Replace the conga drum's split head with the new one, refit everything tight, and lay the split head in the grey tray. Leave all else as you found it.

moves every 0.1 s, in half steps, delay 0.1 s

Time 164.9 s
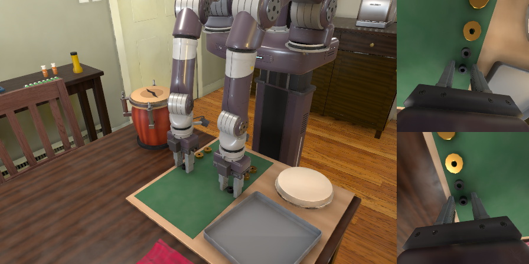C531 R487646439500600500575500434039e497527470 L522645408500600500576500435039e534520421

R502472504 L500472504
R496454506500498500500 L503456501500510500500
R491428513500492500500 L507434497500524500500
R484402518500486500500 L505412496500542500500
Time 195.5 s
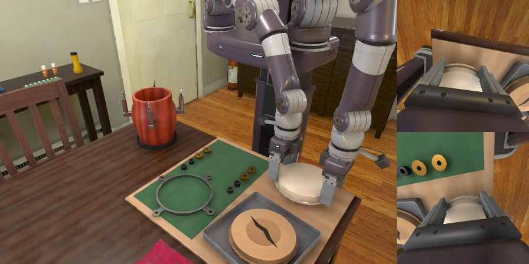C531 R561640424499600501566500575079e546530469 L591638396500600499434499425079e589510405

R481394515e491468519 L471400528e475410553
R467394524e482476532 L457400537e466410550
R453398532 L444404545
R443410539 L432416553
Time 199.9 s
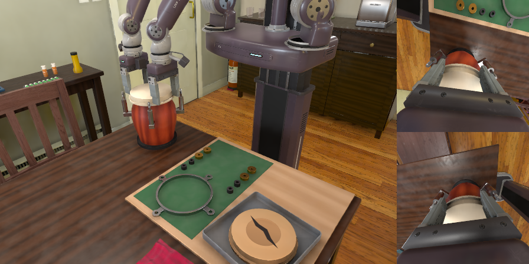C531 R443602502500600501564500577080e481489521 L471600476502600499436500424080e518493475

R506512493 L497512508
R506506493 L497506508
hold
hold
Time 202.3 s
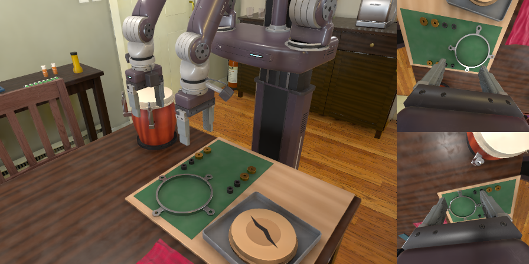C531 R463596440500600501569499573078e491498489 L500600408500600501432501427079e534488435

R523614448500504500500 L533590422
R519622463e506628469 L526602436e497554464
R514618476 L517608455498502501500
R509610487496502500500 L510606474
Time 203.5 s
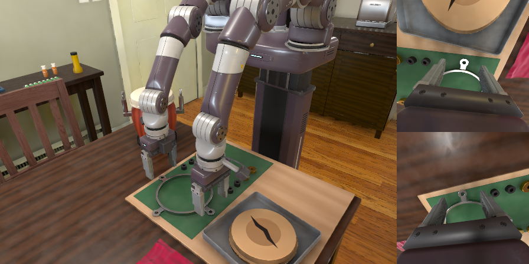C531 R470638425500600500571500571078e491537475 L507637387500600500429500429079e533521416

R500528504 L497528497
R499530503 L498532501
R499526503 L502528504
R501516502 L502518504
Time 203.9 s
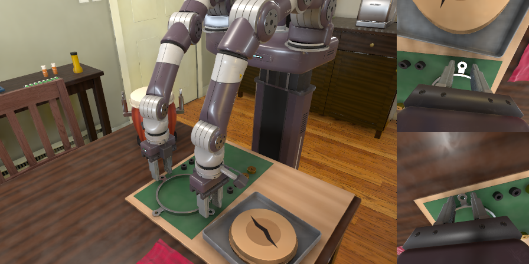C531 R470643426500600500572500570038e491542475 L507641386500600500428501431039e532527416

R501506502 Le508518507
hold
hold
hold
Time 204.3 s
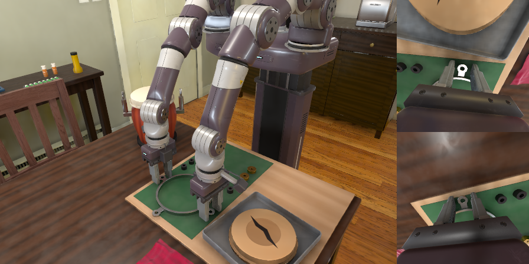C531 R470646426500600500572500570038e491544475 L507645387500600500428500431039e533530417

R502500504500500500462 L501500502500500500461
hold
hold
R498498501
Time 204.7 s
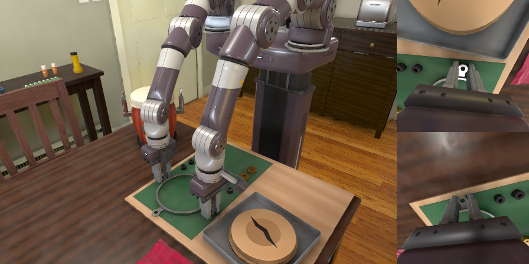C531 R470646426500600500572500570022e491544475 L507645386500600500428500431023e533530417

R498496501 L501498502
R498490501 L501492502
R498482501 L501482502
R501470502 L501470502
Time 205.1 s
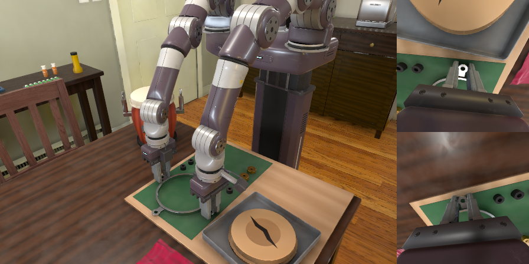C531 R470645426501600500572499570023e491544475 L507644386500600500428500430023e533530417

R502458504 L502458504500502500500
R503434507498506501500 L496434502500506500500
R506412513500510500500 L492414501500510500500
R507394521500516500500 L486398504500514500500
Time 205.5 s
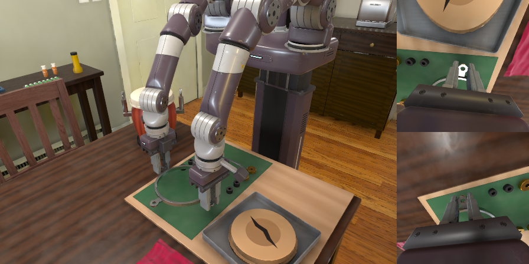C531 R470635426500600499573500568023e492535475 L506634386499600499426499432023e534522417

R507388530500518500500 L483390510502518499500
R505386540500520500500 L477386517502520499500
R502390549501520497500 L471390528499520498500
R497396563501518497500 L464398542500520500500
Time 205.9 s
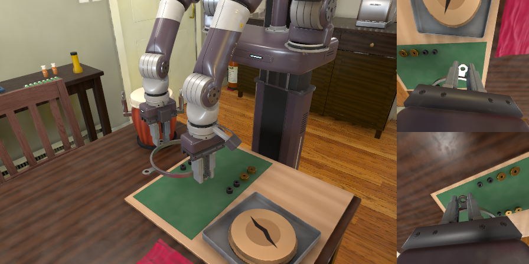C531 R471613432499600499582501558023e493512480 L502611388500600500418499442023e535505421

R492406576502518499500 L459408556500520500500
R487422589502518499500 L453424571500520500500
R482438602501520497500 L448440585500520500500
R479458610501518497500 L445460593501520502500
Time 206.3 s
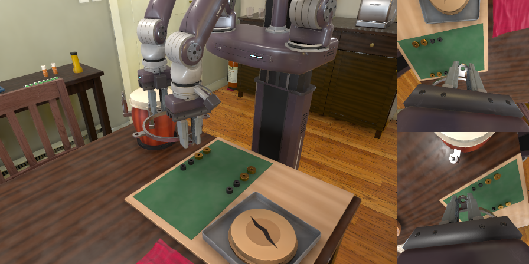C531 R470597446499600499588502547023e494493493 L495595398501600499412500453023e534491431

R478474613503518497500 L443476598501520502500
R477488615504520498500 L442488601501520502500
R477494615504520498500 L441494603502520504500
R478498617502520499500 L444498604502520504500
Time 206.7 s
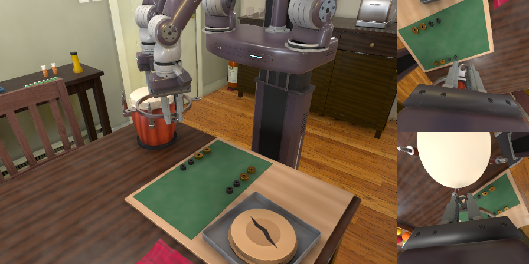C531 R464591472499600499595501532023e494482507 L481590421501600499405501468023e528487443

R479498615502520499500 L444498604502520504500
R479498615504520498500 L444498604502520504500
R478498613504520498500e480478544 L441498603502520504500e487508530
R479500610501520497500 L443500602502520504500e467520554
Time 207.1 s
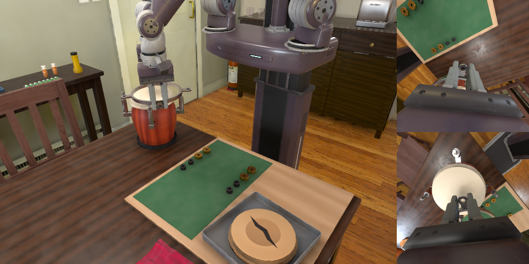C531 R460591495499600499598501519023e493478520 L469590442501600499402501481023e522489455

R481502605502520499500 L445502597501518502500
R487506583502516499500 L456506577501516502500
R494510555502512499500 L472508550502512504500
R501506526502506499500 L488506523
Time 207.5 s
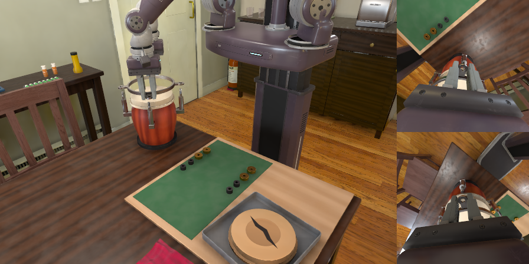C531 R456592513499600499600501507023e490475528 L460590459502600499400502493023e516494466

hold
hold
L501496497
hold
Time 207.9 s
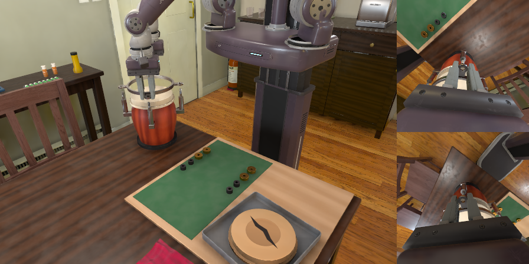C531 R456593516499600499600501505023e489475530 L458592462501600500400501495023e515495467

hold
hold
L503496497
hold
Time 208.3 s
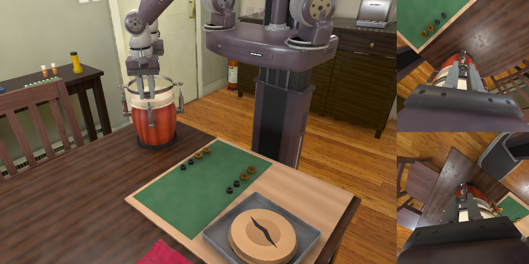C531 R456593516499600499600501504023e489475530 L458591463501600500400501495023e515496467

hold
hold
R504500500 L503500497
R504502500 L502502495499502503500
R504510500 L502510495
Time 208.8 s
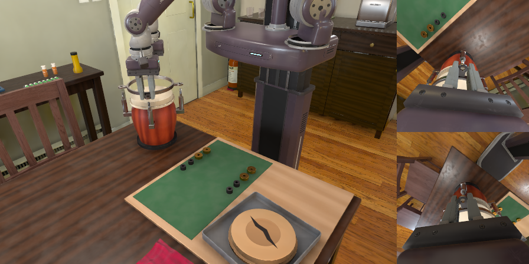C531 R456593516499600499600501504023e489475529 L458592462501600500400501495023e515495467

R504518500 L503518497
R505526502 L503526497
R505530502 L504530498
R503532503502500499500 L504532498
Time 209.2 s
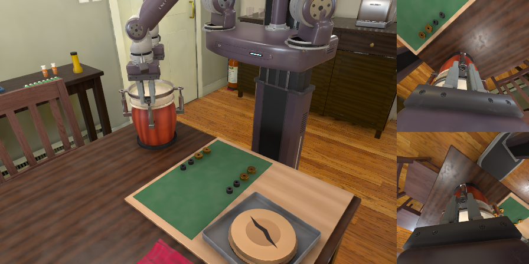C531 R456597515499600499600501504023e487478528 L458595462500600500400500496023e514498467

R503532503 L504532498
R503526503 L505526498
R503518503 L503518497
R503508503
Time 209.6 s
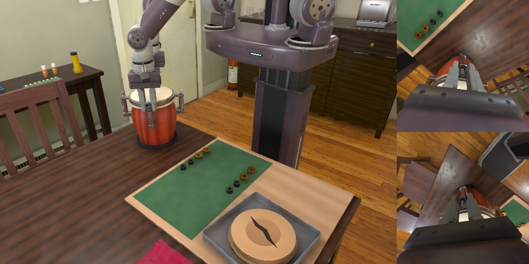C531 R456604515499600499600501504023e483482527 L458602462500600500400500496023e512502467

hold
hold
R505504502502500499515 L505504498500500500515
hold
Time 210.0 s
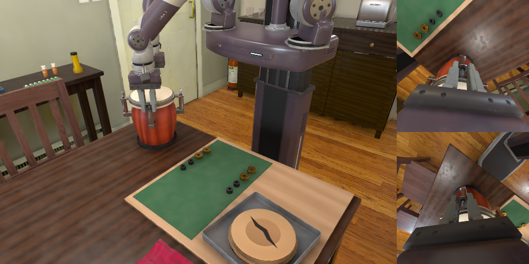C531 R456604515499600499600501504024e483483527 L458603462500600500400500496025e512503467

L504500498
hold
R503490501 L503490501
R503476501e501482502 L503478501e500500500
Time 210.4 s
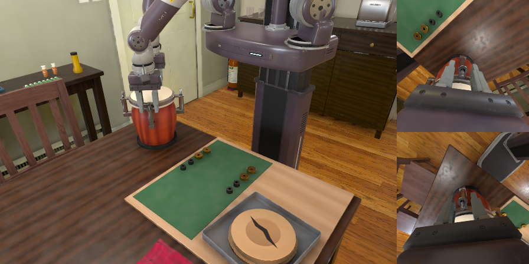C531 R456605516500600500600500504038e482483526 L458603462500600500400500496038e512503466

R502460499 L503462501
R502446499 L503446501
R508440490500502500500 L516442486500490500500
R519442474499508498500 L536450462500476500500
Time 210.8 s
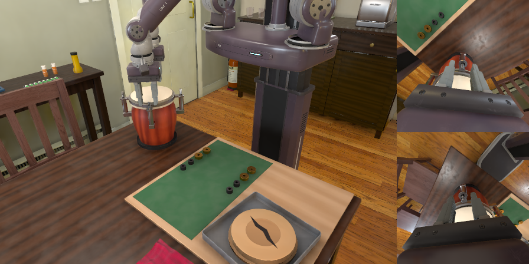C531 R456598516500600500600500504038e485478528 L458597462500600500400500496038e514499467

R531458447499514498500e524470480 L561468435500456500500e519474483
R539478417500520500500 L583484417500440500500
R544494397500522500500 L597498408500430500500
R545498390497522499500 L603504408500426500500
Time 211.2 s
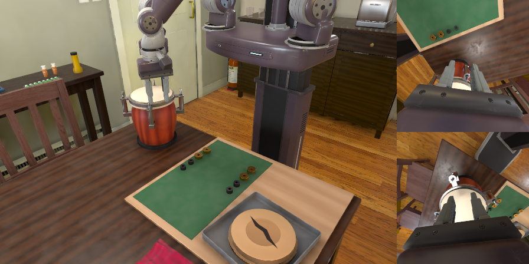C531 R462589503499600501600501493038e491472524 L471589448499600500407499462038e522489461

R545498390497522499500 L605510411499424498500
R544498388497524499500 L605516416499424498500
R544500384497524499500 L603522421499426498500
R544504379497524497500 L602530424499426498500
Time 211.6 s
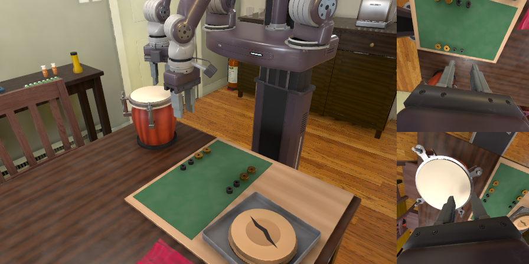C531 R470589480499600501597501477038e495473512 L492592430499600500440500420038e533483450

R544518377497522497500 L597540428499426498500
R542540383497522499500 L591550435498426496500
R539570397497522499500 L584562443498424496500
R532594415497524499500 L574574449497424499500
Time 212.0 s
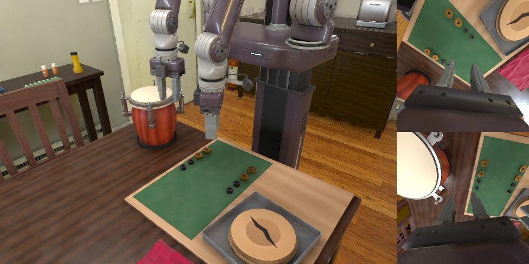C531 R478595456499600501592501461038e497481497 L511601415500600501489501401038e540485440

R528612435497524499500 L561586460497426499500
R525622454497522499500 L546596471497426499500
R522624466496522500500 L529602482497428499500
R520620476496524500500 L515602493497434499500
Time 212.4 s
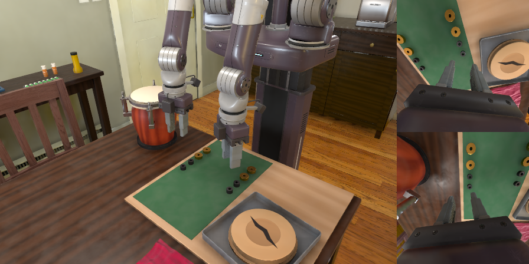C531 R483618443500600501584501447038e498501482 L522620407500600500541500409038e542497429

R516602482497522499500 L503588503498442501500
R516574486497516499500 L493564510498452501500
R512546492498510501500 L492538510498466501500
R507520497496506502500 L494514507500484500500
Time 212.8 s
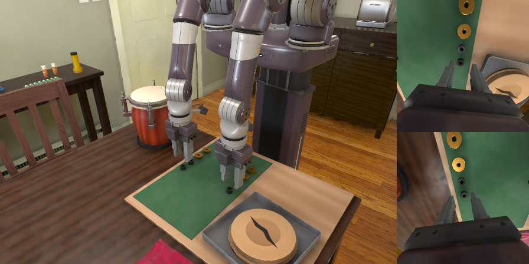C531 R486635439500600501577500436038e498520475 L523635407500600500570500429038e539512425

R503504503
hold
hold
hold
hold
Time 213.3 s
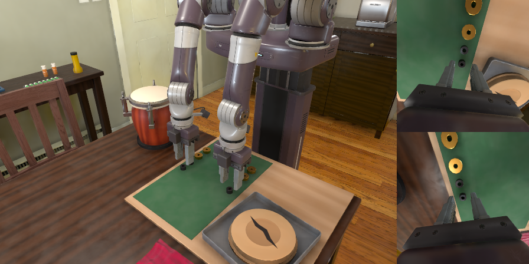C531 R487638439500600500575500434038e499522475 L522637407500600500575500434038e538514425

L500500504
L501500506
hold
hold
hold
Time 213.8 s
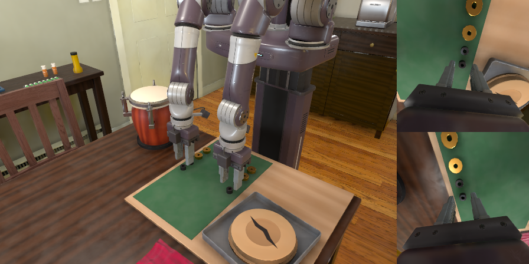C531 R487638439500600500575500434038e499522475 L522638408500600500575500434038e538515425

R497498499 L498498501
R495500498 L497500499
R494506496 L495506498498500501500
R494514496 L496514500
R496524500 L498522501
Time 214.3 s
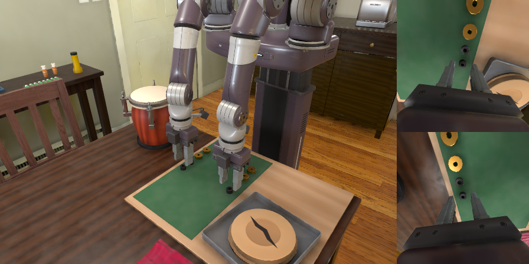C531 R486638438500600500575500434038e499523475 L522638407500600500575500434038e538515425

R499528503 L500526500
R501524502500500500500 L500522500
R501516502 L501514502
L501506502
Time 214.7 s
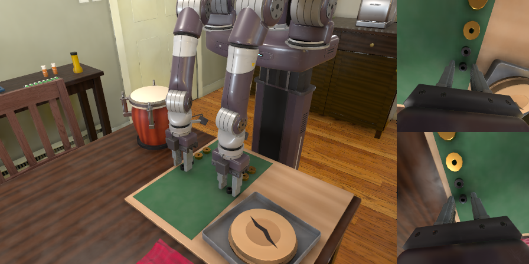C531 R486644438500600500575500434038e498528474 L521643407500600500575500434038e537520424

hold
hold
hold
R501498502500500500475 L499498503500500500475
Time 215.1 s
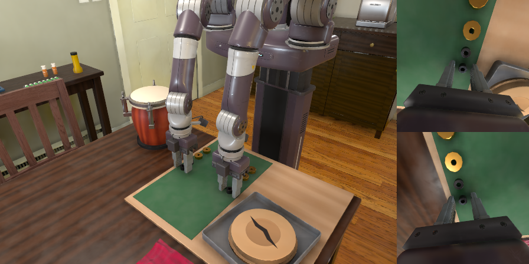C531 R486645438500600500575500434038e498529474 L521644407500600500575500434038e537521424

hold
L501498502
hold
L501496502
R499486503 L501484502
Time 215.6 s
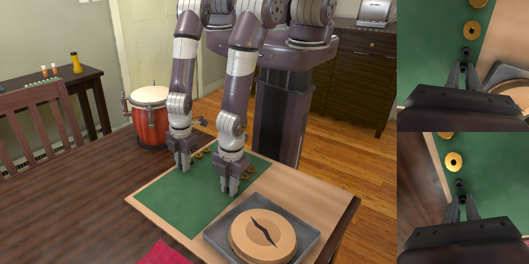C531 R486645438500600500575500434019e498529474 L521644407500600500575500434019e537521424

R499468503 L501468502500502500500
R493438510500494500500 L504444500500516500500
R488414516500488500500 L507422497500532500500
R483388521502484499500 L503400501501550497500
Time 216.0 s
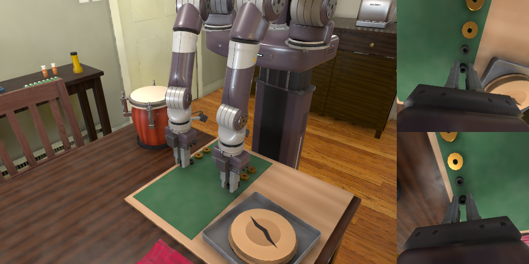C531 R485639438500600500576500435019e498523475 L521638407499600500572500431019e538515424

R482374528502480499500 L493386508501562497500
R480370538502478499500 L480386518502570499500
R477372546502476499500 L467390528502574499500
R475380562503476501500 L452402539500574500500
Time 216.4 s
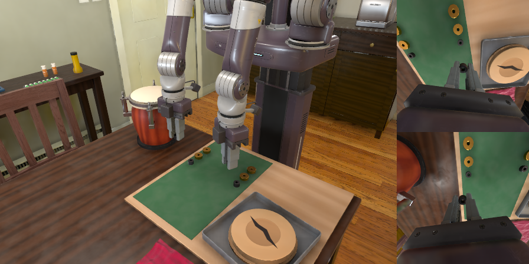C531 R481615443500600499584499446019e497501482 L520617408500600500539500408019e541496430

R471390577503476501500 L438412548500574500500
R467414598503478501500 L425426558502574499500
R464440615502478499500 L415438564502574499500
R462470625503476501500 L407450570502574499500
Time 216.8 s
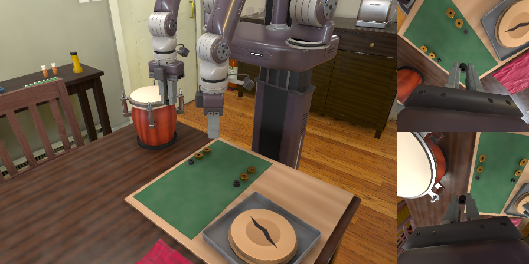C531 R476592458500600499592500461019e496481497 L508598417500600499487499401019e540484441

R460488625503476501500 L402460575502574499500
R462498625503476501500 L398470581503574501500
R461500623503476501500 L398478585501574502500
R461500618503478503500 L399484592501574502500
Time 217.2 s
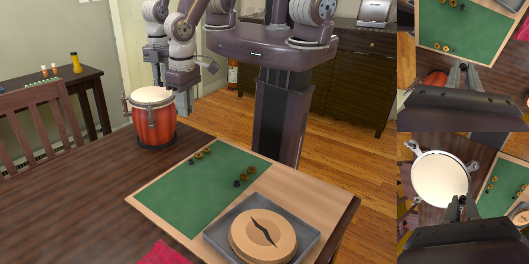C531 R468589483501600498597499477019e494473513 L488590432501600500439500421019e532483451

R461500614505478502500 L399490593501574502500
R463498604503476501500 L406494593503574501500
R465498593503476501500 L416498586503572501500
R473498567503482501500 L438500572501560502500
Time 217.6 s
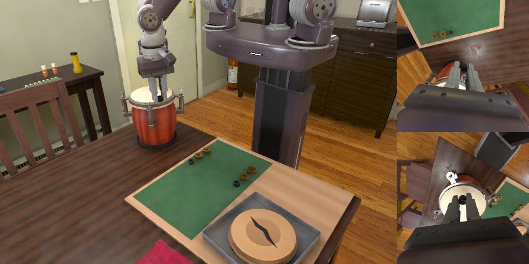C531 R460589506501600499600499493019e490471524 L467587451501600499407501462019e521489461

R483498540503486501500 L459500556501546502500
R492498517503492501500 L483500530501526502500
R500498504 L496500511
hold
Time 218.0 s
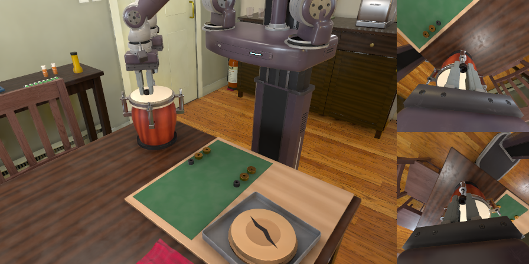C531 R455589516501600500600499504019e488471529 L457587462501600499400501495019e516494467

hold
hold
hold
L504498498
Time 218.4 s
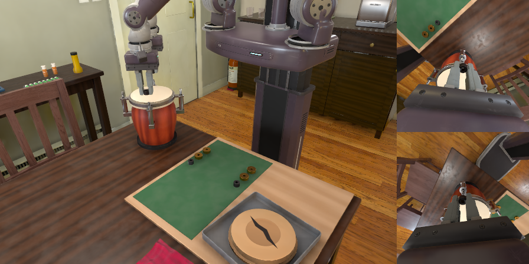C531 R456589516501600500600499504019e488471529 L457587462500600499400500496019e516494467

R504498498 L505498498
L505498498
R504498498
hold
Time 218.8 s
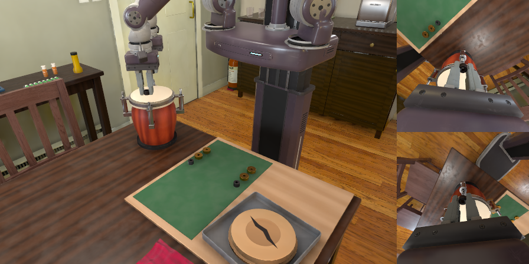C531 R456589516501600500600499504019e488471529 L458587462500600499400500496019e516494467

hold
R504512500501500502490e502514499 L504512500501500502490
R504526500 L505526502
R504532500 L504532500
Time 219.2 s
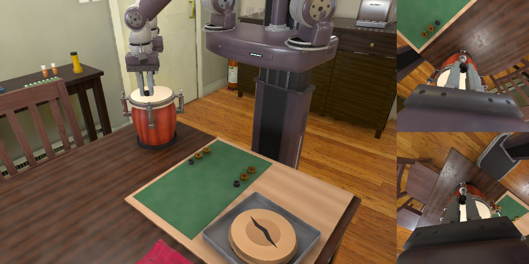C531 R456590516500600500600500504018e488471529 L458588462500600499400500496018e516495467

R502528499 L503528501
R504520498 L503522501
R503508497 L503510503
R504506498 L503504501
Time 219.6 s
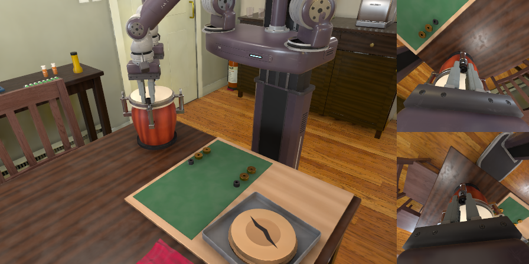C531 R456596515500600500600500504018e485476527 L458595462500600500400500496018e515499467

R503506501 L504504498
R503504501 L504504498
R503500501
hold
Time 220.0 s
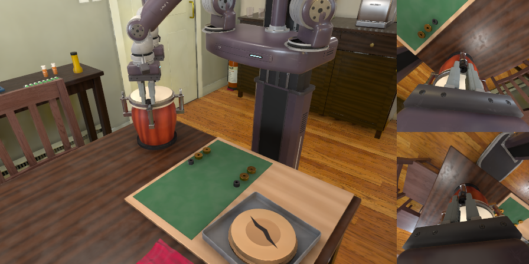C531 R456597515500600500600500504018e484477527 L458596462500600500400500496018e515499467

hold
R503506501496500500500 L504504498504500500500
R503512501493500499500 L502512499506500499500
R501514502491500500500 L501516497508500499500
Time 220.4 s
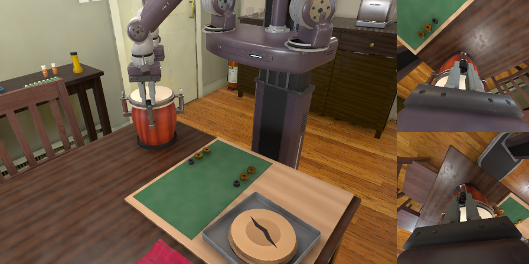C531 R456598515500600498600500504018e483477527 L458597462500600502400500495018e515500467

R501512502 L503514497506500499500
R503508501498500501500 L504508498
R504506498 L503506501
R504506498506500499500 L504506498494500501500
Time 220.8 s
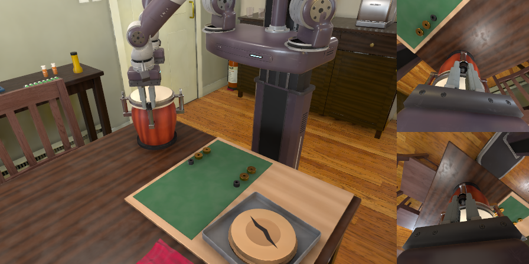C531 R456601515500600495600500504018e482479528 L458600462500600506400500496018e514502465

R503506501511500500500 L504506498489500500500
R503504501
R502502499503500503500 L504502498496500500500
R502502499501500502500 L502498499
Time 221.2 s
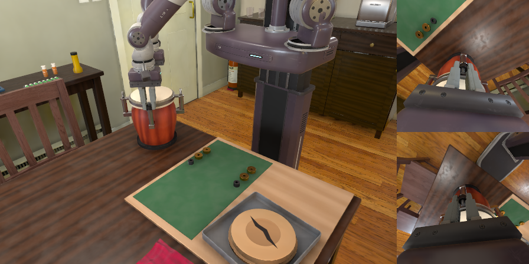C531 R456602515500600500600500504018e480480526 L458601462500600500400500496018e514503467

hold
hold
hold
hold
R503502501500500500520 L502498499501500502520
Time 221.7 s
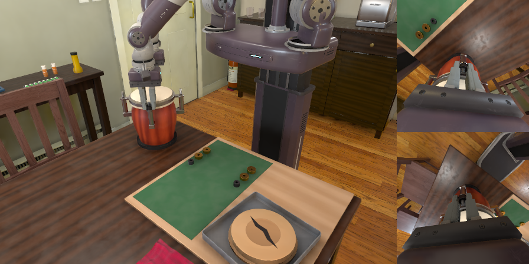C531 R456602515500600500600500504018e480480525 L458601462500600500400500496018e514503467

hold
L504498498500500500500
R504496498 L504498500
R504490498 L504492500
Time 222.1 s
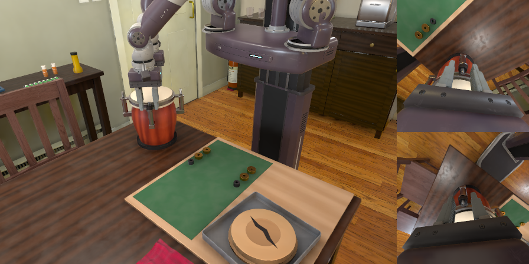C531 R456602515501600500600499504038e480480525 L458601462500600500400500496038e514503467

R504482500 L503482501
R503470501 L503470501
R503458501 L503458501
R510450489500504500500 L518452486500488500500
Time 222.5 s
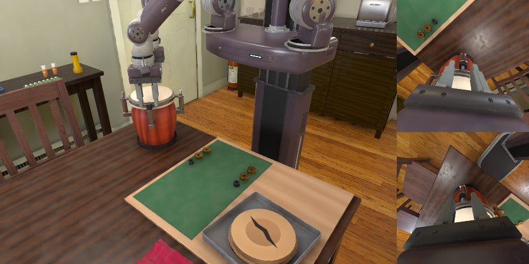C531 R456598515500600500600500504038e482478526 L458597462500600500400500496038e514501467

R526448471500508500500 L545456458500466500500
R543458444500514500500 L576468431500438500500
R555478416500520500500 L603484412500412500500
R561494396499524498500 L618500407499398498500
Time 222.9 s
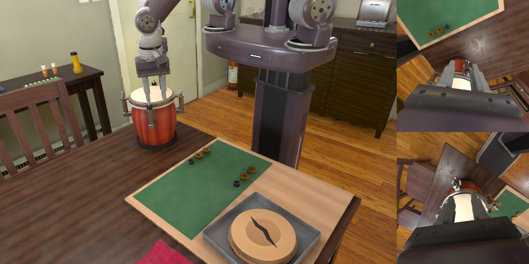C531 R461589508500600500600500497038e490471526 L469589452499600500406499465038e521491463

R562500389497526499500 L624510409499394498500
R560500385497526499500 L624516414499392498500
R561500383497526499500 L624522420499392498500
R561508376497526497500 L622532425499392498500
